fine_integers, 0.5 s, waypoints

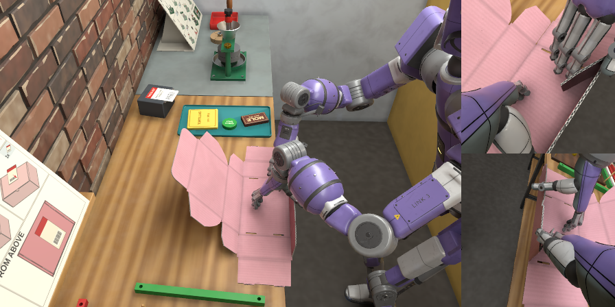R 421 -154 846, -14 -31 -94, 38 86 -34, 30, tips 56 104 74, 26 143 97, 4 154 101, -18 144 97. L 448 38 821, -43 19 -88, -81 35 47, 96, tips 15 13 122, 21 -130 107, 4 -131 108, -13 -131 104. Base. Camera 566 803 1752, 4 -73 -69, -100 -5 -1
42126,-15414,84615,-6307,-29555,5191,2984,5578,10355,7438,2599,14279,9716,411,15399,10134,-1778,14437,9740,44825,3832,82053,15465,-23548,-5904,9600,1462,1348,12188,2112,-12967,10706,387,-13111,10767,-1269,-13058,10404,0,0,0

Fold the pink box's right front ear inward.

43115,-16364,89920,-6545,-29623,4817,3033,5646,10401,7450,2714,14365,9610,399,15394,10141,-1776,14443,9730,44363,4085,81259,15176,-23204,-6422,9600,1330,1142,12224,2106,-12977,10700,402,-12915,11117,-1276,-13059,10399,-4,2,-1
